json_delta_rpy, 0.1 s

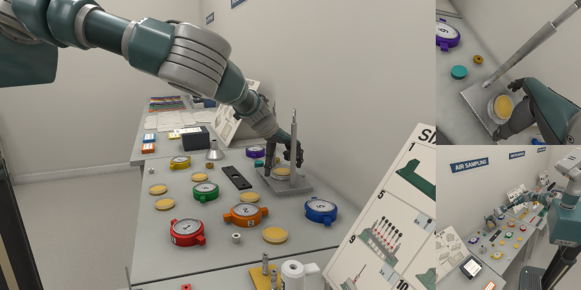R 609 -307 47, 0 -7 -100, 99 -13 1, 96, tips 15 -10 123, 24 104 125, 6 104 125, -10 41 66, -21 39 59. Base. Camera -11 -833 388, 56 77 -31, 80 -60 -5

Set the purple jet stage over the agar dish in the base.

{"arm": {"position": {"x": -0.1, "y": 0.0, "z": 2.6}}}
